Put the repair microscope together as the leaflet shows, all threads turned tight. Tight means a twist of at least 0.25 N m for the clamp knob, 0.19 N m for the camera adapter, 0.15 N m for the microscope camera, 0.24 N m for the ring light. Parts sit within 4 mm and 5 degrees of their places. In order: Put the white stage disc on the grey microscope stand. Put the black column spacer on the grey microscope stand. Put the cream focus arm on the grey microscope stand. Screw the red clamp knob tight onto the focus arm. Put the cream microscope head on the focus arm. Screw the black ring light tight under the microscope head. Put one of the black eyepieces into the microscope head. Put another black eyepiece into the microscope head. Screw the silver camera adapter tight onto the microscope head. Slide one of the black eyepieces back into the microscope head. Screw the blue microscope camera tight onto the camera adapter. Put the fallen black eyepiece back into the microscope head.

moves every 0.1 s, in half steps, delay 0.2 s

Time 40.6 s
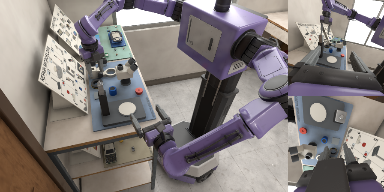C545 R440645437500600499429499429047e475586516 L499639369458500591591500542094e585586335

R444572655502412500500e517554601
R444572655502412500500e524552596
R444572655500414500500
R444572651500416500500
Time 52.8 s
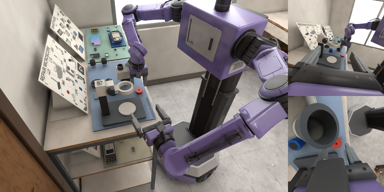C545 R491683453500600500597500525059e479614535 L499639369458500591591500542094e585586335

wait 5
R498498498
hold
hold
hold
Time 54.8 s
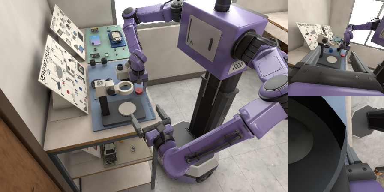C545 R491692453500600500597500526059e480617534 L499639369458500591591500542094e585586335

hold
R500500500
R500500500500500500478
hold
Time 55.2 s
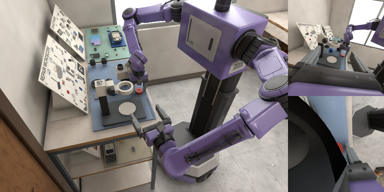C545 R491693453500600500597500526059e480617534 L499639369458500591591500542094e585586335

hold
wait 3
R500494500
R496468498
R490436493500502500500e494474504
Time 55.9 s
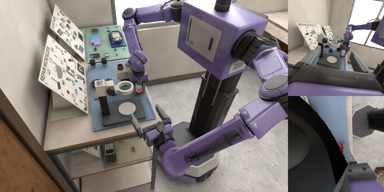C545 R491693453500600500597500526043e480617533 L499639369458500591591500542094e585586335

R469402478500508500500e488462493
R448380462500512500500e484454477
R427368447500516500500
R418362440500518500500
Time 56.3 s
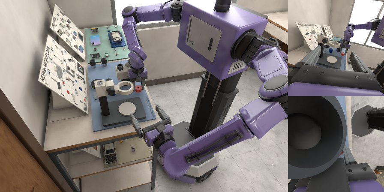C545 R489683451499600500597501524043e478613533 L499639369458500591591500542094e585586335

R412358436500520500500
R410354434500520500500e482432437
R410354434500520500500
R410356434500520500500
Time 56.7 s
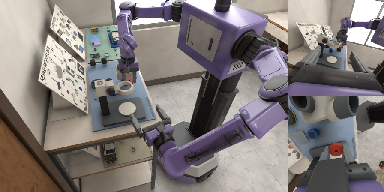C545 R476662442500600500599500514043e475602525 L499639369458500591591500542094e586586335

R413364428500520500500
R415376420500522502500
R421406396500522502500e510456374
R430442379498520502500e520474357
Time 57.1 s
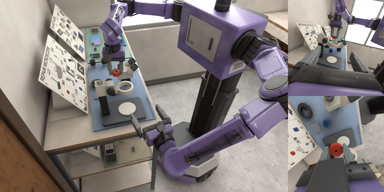C545 R462640431500600501600500503043e474591512 L499639369458500591591500542094e585586335

R447482388498516502500e523494371
R466510416e520506405
R481520451500506502500e514514443
Re508510474
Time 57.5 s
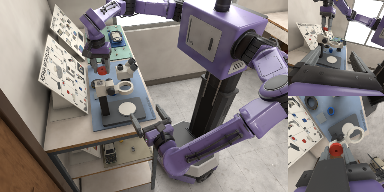C545 R452631414500600500600500493043e477588492 L499639369458500591591500542094e586586335

hold
hold
hold
hold
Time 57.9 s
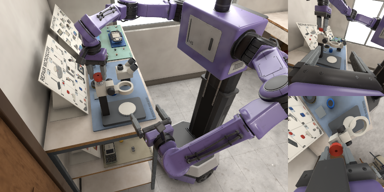C545 R450633410500600500600500491043e478589488 L499639369458500591591500542094e586586335

hold
hold
hold
R500506500500500500490
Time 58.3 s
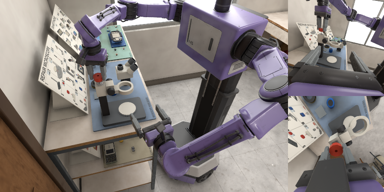C545 R450633410500600500600500491043e478589488 L499639369458500591591500542094e586586335

R500512500
R500518500
R500520500
R500520500
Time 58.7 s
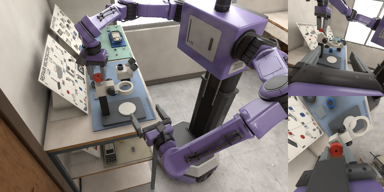C545 R450634410500600500600500491043e478589488 L499639369458500591591500542094e586586335

R502518500
R500516500
R500508500498508500500
R500502500498548500500
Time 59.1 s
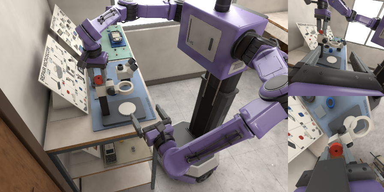C545 R450637410500600500600500491043e478591489 L499639369458500591591500542094e586586335

R500502500500596500500e502484502
R500502500500634500500
R500502500500652500500
R500502500500660502500e506466500
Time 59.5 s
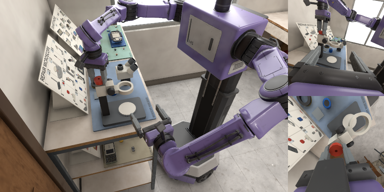C545 R450637410500600500593500464043e478589489 L499639369458500591591500542094e586586335

R500502500500662502500
R500502500500662502500
R500502500500662500500e510464495
R500502500500662500500
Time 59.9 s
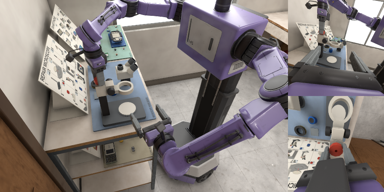C545 R450637410500600500535500406043e479583489 L499639369458500591591500542094e585586335

R500502500500662500500
R500502500500662500500e513466491
R500500500500662500500
R500500500500662500500
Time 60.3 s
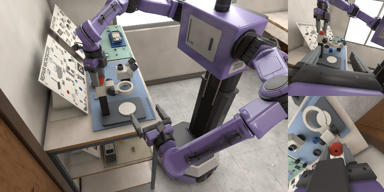C545 R450637410500600500452500412043e481577488 L499639369458500591591500542094e586586335

R500500500500662500500e519464489
R500500500500662500500
R500500500500662500500e519470485
R500500500500662500500
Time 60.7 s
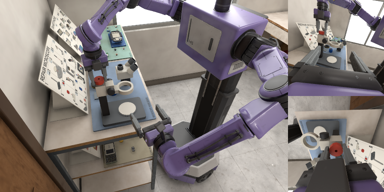C545 R450638410500600500402500480043e484571486 L499639369458500591591500542094e585586335

R500500500500662500500
R500500500500662500500
R500500500500662500500e528470478
R500500500500662500500
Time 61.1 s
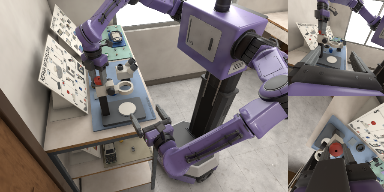C545 R450638410500600500421500562043e488566483 L499639369458500591591500542094e586586335

R500500500500662500500
R500500500500662500500e530476474
R500500500500662500500
R500500500500662500500
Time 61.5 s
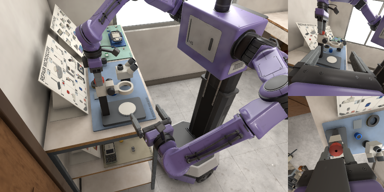C545 R450638410500600500496500600043e493562480 L499639369458500591591500542094e586586335

R500500500500662500500e532482472
R500500500500662500500
R500500500500660500500
R500500500500642500500
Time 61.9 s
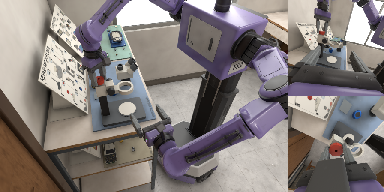C545 R450638410500600500573500568043e498559475 L499639369458500591591500542094e585586335

R500500500500624500500
R502504500500606500500e545496455
R500502500500582500500e554500447
R500500500500550500500
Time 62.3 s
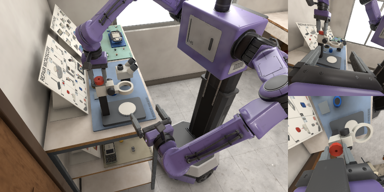C545 R450638410500600500600500499043e503557471 L499639369458500591591500542094e585586335

hold
R500500500500508500500
hold
hold
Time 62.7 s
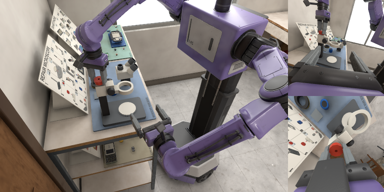C545 R450638410500600500596500471043e508557465 L499639369458500591591500542094e585586335

R500500500500492500511
R500500500500452500500
R500500500500404500500
R500498500500366500500
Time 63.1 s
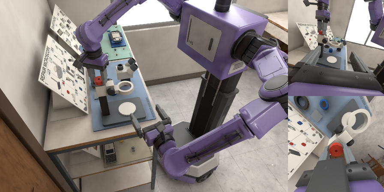C545 R450638410500600500596500472054e508557466 L499639369458500591591500542094e586586335

R500498500500346500500
R500498500500340500500
R500500500500336500500
R500500500500336500500
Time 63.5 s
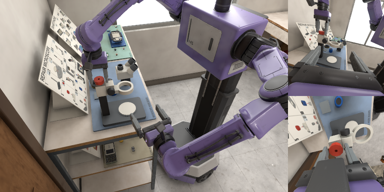C545 R450638410500600500592500539054e504557469 L499639369458500591591500542094e586586335

R500500500500336500500
R500500502500336500500
R500500502500336500500e462516534
R500500502500336498500
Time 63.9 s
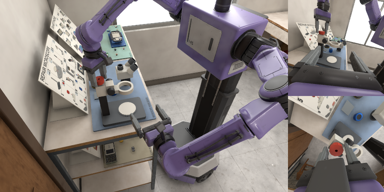C545 R450638410500600500529500596054e499558474 L499639369458500591591500542094e586586335

R500500500500336500500
R500498500500336500500
R500500500500336500500
R500500500500336500500e466526526
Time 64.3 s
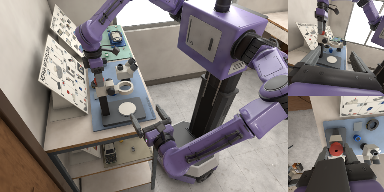C545 R450638410500600500445500584054e494561479 L499639369458500591591500542094e586586335

R500500500500336500500
R498500502500336500500
R500500500500336500500
R500500500500336500500e472534522
